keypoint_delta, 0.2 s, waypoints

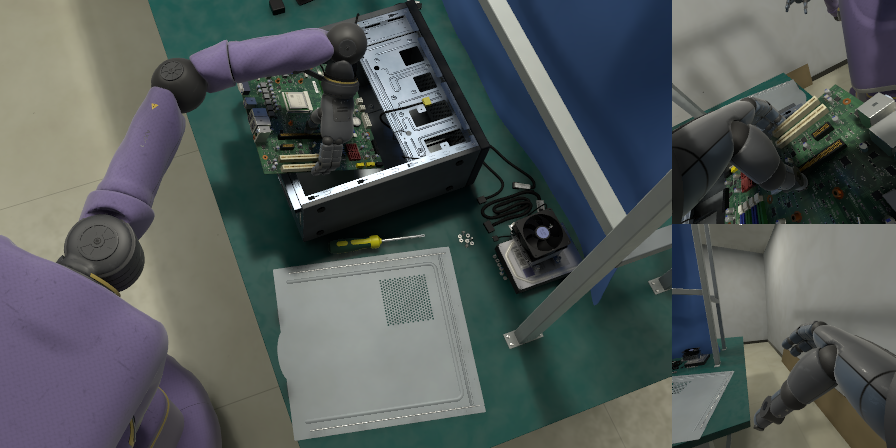R -129 1141 -58, 51 61 61, 86 -39 -33, 83, tips 17 -11 104, 26 92 107, 7 92 107. L 4 1214 667, -36 93 -7, -28 -3 96, 68, tips 15 -2 106, 26 -86 107, 7 -86 107. Camera 1400, 3 92 39, 100 -3 0

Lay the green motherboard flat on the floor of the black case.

R500500500 L518516505488493483477493511t504457492i500531497m500517500
